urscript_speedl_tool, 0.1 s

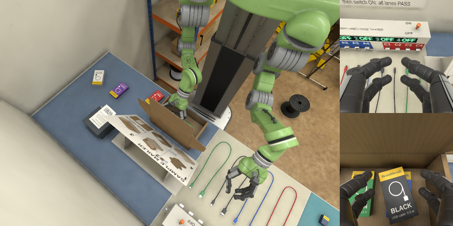R 21 894 363, -37 78 -50, -81 0 59, 83, tips 18 -49 147, 18 50 147, -18 50 147, -18 -49 146. L 250 736 22, -42 72 -56, -80 0 60, 15, tips 18 16 147, 18 -16 146, -18 -16 147, -18 16 147. Base. Camera 1763, 2 91 41, 100 -2 0

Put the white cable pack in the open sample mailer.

speedl(in_tool([0.045, 0.004, -0.125, 0.37, 0.00, -0.46]), a=5) # right
rq_move(86) # right
set_thumb([0.000, 0.000, 0.000]) # right
set_index([0.000, 0.000, 0.000]) # right
set_middle([0.000, 0.000, 0.000]) # right
set_ring([0.000, 0.000, 0.000]) # right
speedl(in_tool([0.000, 0.000, 0.000, 0.00, 0.00, 0.00]), a=5) # left
rq_move(224) # left
set_thumb([0.000, 0.000, 0.000]) # left
set_index([0.000, 0.000, 0.000]) # left
set_middle([0.000, 0.000, 0.000]) # left
set_ring([0.000, 0.000, 0.000]) # left
set_base([0.000, 0.000, 0.00])
